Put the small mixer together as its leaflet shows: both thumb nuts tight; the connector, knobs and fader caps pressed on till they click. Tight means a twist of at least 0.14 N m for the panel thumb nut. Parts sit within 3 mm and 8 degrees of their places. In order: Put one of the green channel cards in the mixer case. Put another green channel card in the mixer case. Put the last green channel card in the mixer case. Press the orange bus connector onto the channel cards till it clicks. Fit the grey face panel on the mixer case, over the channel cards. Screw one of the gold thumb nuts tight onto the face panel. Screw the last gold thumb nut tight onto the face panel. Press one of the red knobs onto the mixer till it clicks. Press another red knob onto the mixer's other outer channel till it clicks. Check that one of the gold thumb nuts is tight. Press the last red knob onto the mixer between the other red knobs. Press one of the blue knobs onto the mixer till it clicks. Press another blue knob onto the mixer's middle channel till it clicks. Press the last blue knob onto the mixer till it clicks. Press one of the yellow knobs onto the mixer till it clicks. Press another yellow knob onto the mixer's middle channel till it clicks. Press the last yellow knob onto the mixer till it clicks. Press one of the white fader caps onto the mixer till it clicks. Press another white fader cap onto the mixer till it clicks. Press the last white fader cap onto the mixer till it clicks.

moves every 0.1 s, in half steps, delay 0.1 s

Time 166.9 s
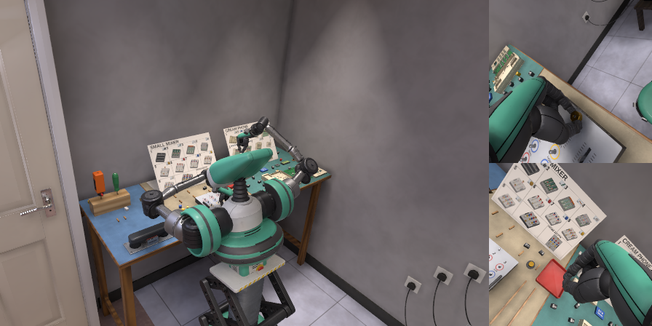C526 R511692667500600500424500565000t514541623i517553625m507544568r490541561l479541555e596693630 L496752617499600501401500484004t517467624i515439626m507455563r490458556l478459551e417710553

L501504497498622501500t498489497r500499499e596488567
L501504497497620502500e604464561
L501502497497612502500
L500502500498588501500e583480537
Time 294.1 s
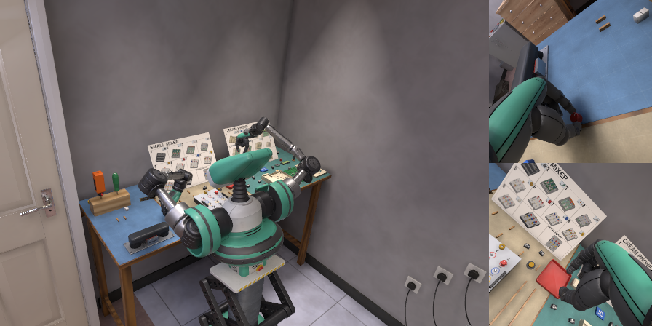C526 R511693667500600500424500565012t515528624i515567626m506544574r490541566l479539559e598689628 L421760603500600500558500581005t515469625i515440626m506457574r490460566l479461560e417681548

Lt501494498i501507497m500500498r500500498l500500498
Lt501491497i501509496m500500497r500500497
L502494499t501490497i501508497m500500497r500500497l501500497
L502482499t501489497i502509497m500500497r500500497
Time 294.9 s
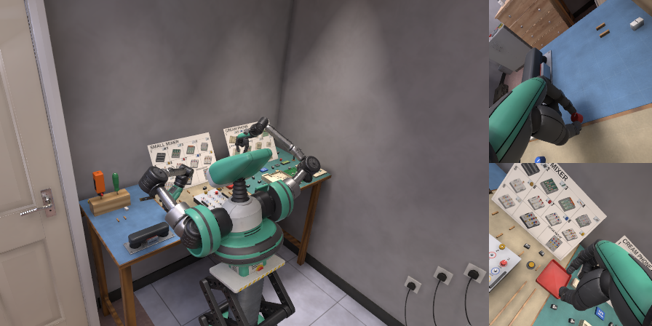C526 R511693667500600500424500565012t515528624i515567626m506544574r490541566l479539559e598689628 L423752605500600500563500578004t515468624i517441625m506456569r490460560l479460555e418678548

L594474575500562500500e562488548
L603484581501568502500t501490497m500500497r500499498l500500498e566498550
L604490583501570502500e551522546
L601490582500570500500m500500497r499499498l500499498e537548545
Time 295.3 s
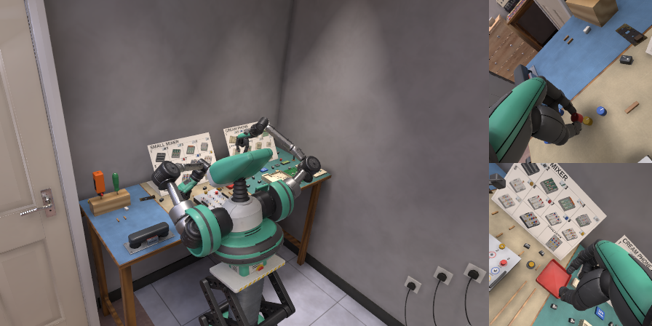C526 R511693667500600500424500565012t515528624i515567626m506544574r490541566l479539559e598689627 L441746619499600500589501545004t515468624i517441625m506456565r491459558l479460553e430675556

Re500500500 L593492573500564500500e531558540
L579494563502556499500e529550534
L560496549503542501500m500499499r500498499l500499500e521540522
L541496533503528501500e516524514
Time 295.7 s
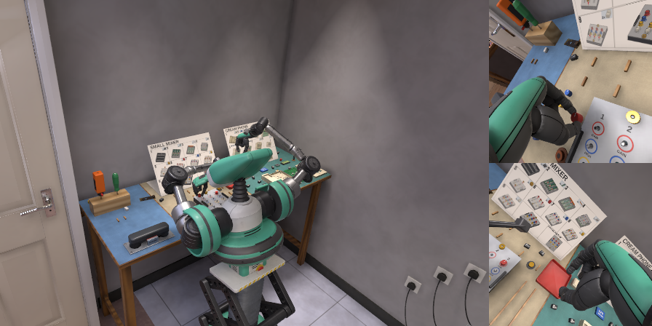C526 R511693667500600500424500565012t515528624i515567626m506544574r490541566l479539559e598689628 L459745634500600499600500504004t515468624i517441626m506456563r490458556l478459551e437684564

L521500517502516499500e507514507
L507498507
hold
hold
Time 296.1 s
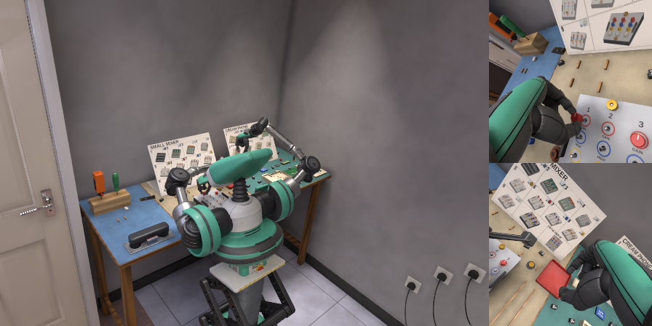C526 R511693667500600500424500565012t515528624i515567626m506544574r490541566l479539559e598689628 L463745637500600499600500494005t515468624i517441626m506455562r490457556l478458551e440688567

hold
L500506500501494502500
L500512500500490500500t502491498i500509498e504520507
L500516500e499528506
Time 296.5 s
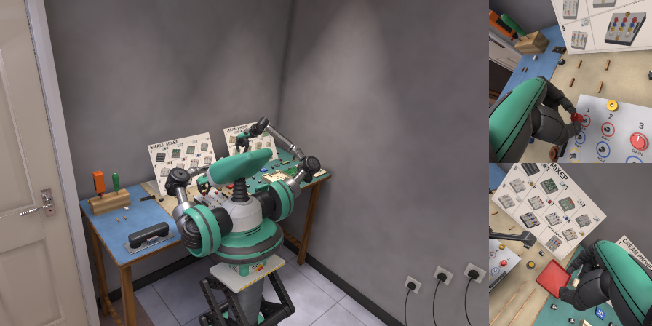C526 R511693667500600500424500565012t515528624i515567626m506544574r490541566l479539559e598689628 L463745637499600500600501496005t515468624i516441626m506455562r490457556l478458551e440688567

L500514500e498522504
L499510498e497516502
L499506498e497506499
L498506497
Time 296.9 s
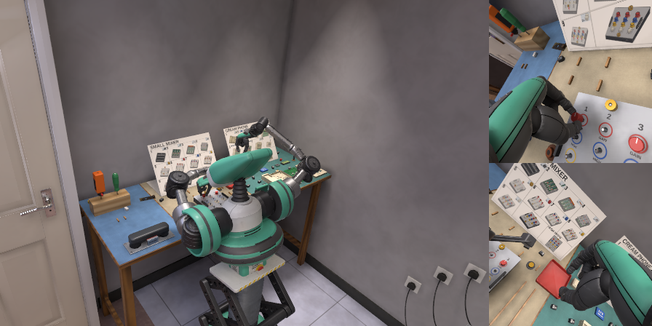C526 R511693667500600500424500565012t515528624i515567626m506544574r490541566l479539559e598689628 L463748637500600500600500498004t516468624i515441626m506455562r490457556l478458551e440692568

L498504497
L499506498
hold
L500506500
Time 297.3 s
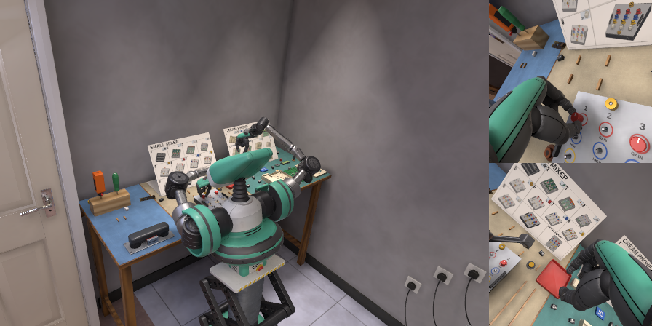C526 R511693667500600500424500565012t515528624i515567626m506544574r490541566l479539559e598689628 L463749637500600500600500498004t516468624i515441626m506455562r490457556l478458551e439693567

L500506500
L500508500
L500506500
hold
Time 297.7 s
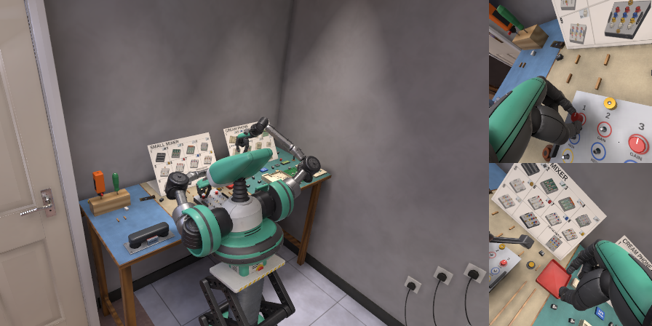C526 R511693667500600500424500565012t515528624i515567626m506544574r490541566l479539559e598689628 L463750637500600500600500498005t516468624i516441626m506455562r490457556l478458551e439693568

hold
hold
Lt500495499i501505499
Lt500501500i500501500
Li500499500
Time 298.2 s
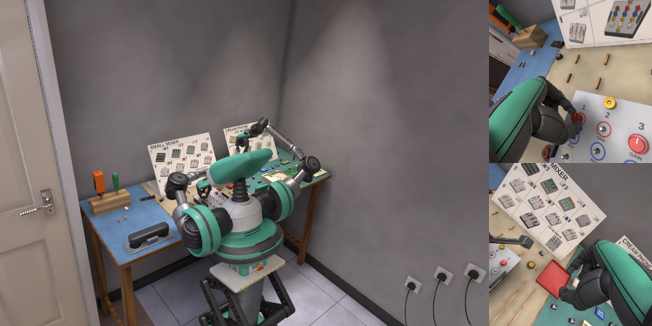C526 R511693667500600500424500565012t515528624i515567626m506544574r490541566l479539559e598689628 L463751637500600500600500498005t516468625i516440627m506455562r490457556l478458551e439694568

Lt500502500i500499500
Lt500502500i500498500
Lt500502500i499497500
Lt500505500i499493499m500501504r500502504l501502502
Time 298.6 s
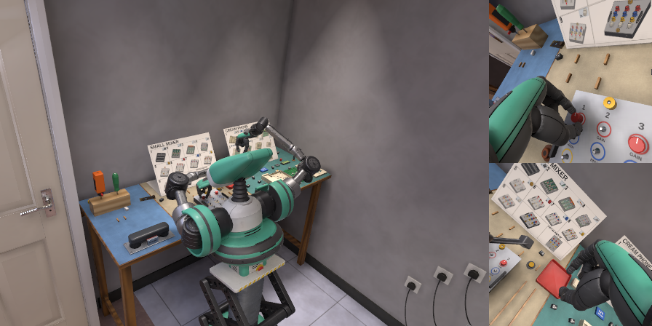C526 R511693667500600500424500565012t515528624i515567626m506544574r490541566l479539559e598689628 L463751637500600500600500498009t516471625i516439627m506455562r490457556l478458551e439694568

Lt499503500i499495499l500501502
Lt499500500i500497499m500501508r500502507l501502505
Lr500500504l500500504
Lr500500504l500501503
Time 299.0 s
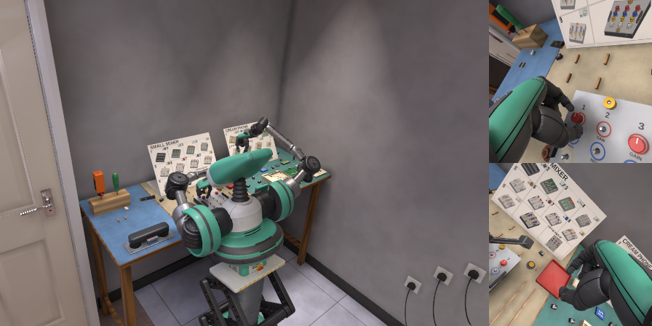C526 R511693667500600500424500565012t515528624i515567626m506544574r490541566l479539559e598689628 L463751637500600500600500498013t515473625i515433625m507457569r490459562l479460555e439694568

Lm500500502l500500502
L500496500m500500502r500500502
L500488500i500501500m500500502r500500502l500500502
L502482499m500500502
L501482497r500501501
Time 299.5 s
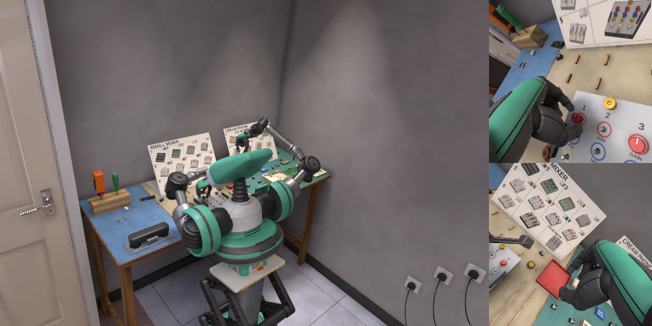C526 R511693667500600500424500565012t515528624i515567626m506544574r490541566l479539559e598689628 L463750637500600500600500498012t515473625i515433625m507457573r490459565l478460558e439693568

L499486498503500501500l501500501
hold
L500496500500500500500
hold
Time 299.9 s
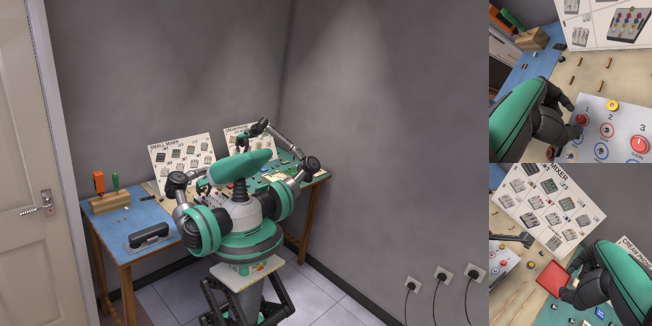C526 R511693667500600500424500565012t515528624i515567626m506544574r490541566l479539559e598689628 L463747637500600501600500498012t515473625i515434625m507457574r490460566l479461560e439692567

hold
L500500500t500496500i500503500
Lt500494500i500505500
Lt500494500i500505500
